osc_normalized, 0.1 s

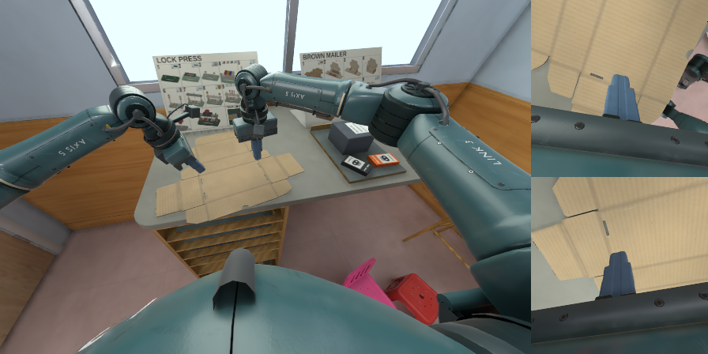R 540 -37 89, 0 -2 -100, -26 97 -2, 0. L 494 130 95, 19 -30 -93, -91 -41 -5, 0. Base. Head -7 46. Camera 109 -10 435, 69 -8 -72, -12 -99 0

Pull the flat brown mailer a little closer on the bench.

[0.000, 0.000, 0.000, 0.000, 0.000, 0.000, 1.00, -0.001, -0.006, -0.001, -0.010, 0.005, 0.019, 1.00, 0.000, 0.000, 0.000, 0.000, 0.000]
